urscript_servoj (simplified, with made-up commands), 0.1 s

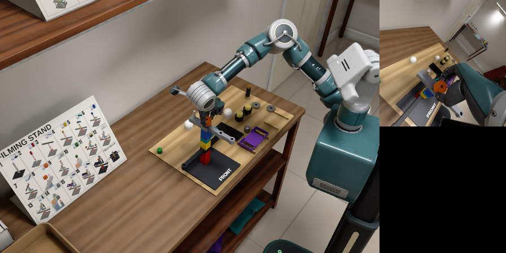R joints 126 1 -122 87 114 -101 153, 505 11 248, 1 -1 -100, 9 -100 1, 28, tips 15 25 124, 23 69 125, 6 68 125, -10 43 56, -22 42 51. Torso joints 660. Base. Camera 53 933 1179, 36 -63 -69, -87 -50 1
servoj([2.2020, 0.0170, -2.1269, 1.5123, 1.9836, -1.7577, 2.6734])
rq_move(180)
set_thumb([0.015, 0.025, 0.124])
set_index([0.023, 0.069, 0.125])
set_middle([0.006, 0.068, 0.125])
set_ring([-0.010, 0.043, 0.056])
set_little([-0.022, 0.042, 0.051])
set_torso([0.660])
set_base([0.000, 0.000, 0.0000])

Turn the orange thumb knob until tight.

servoj([2.1591, -0.0260, -2.1662, 1.3433, 2.1746, -1.8505, 2.9009])
rq_move(216)
set_thumb([0.016, 0.027, 0.123])
set_index([0.023, 0.068, 0.125])
set_middle([0.005, 0.067, 0.125])
set_little([-0.021, 0.042, 0.051])
set_base([0.000, 0.000, 0.0001])
